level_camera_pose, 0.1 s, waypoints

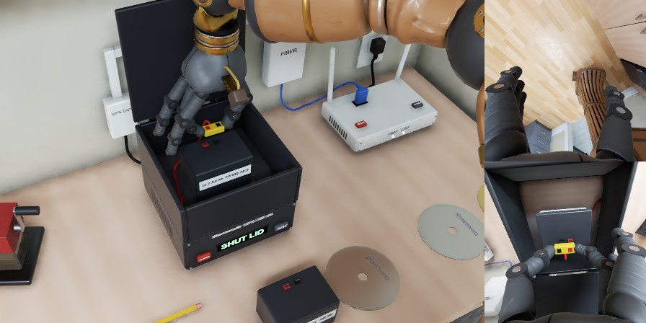R -32 578 631, -5 100 -2, -89 -5 -45, 29, tips 0 -25 145, 23 78 145, 0 21 146, -23 79 145. L -284 550 -343, 0 100 0, 32 0 95, 126, tips 0 76 145, 23 -74 147, 0 -74 147, -23 -74 147. Camera 767, 2 72 69, 100 -2 0
R492644408495600498411495455029t500500500i500500500m500500500r500500500 L429638164500600500532500595126t500500500i500500500m500500500r500500500

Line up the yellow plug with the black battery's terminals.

R492644408496600498411495455014t500511497m500485495
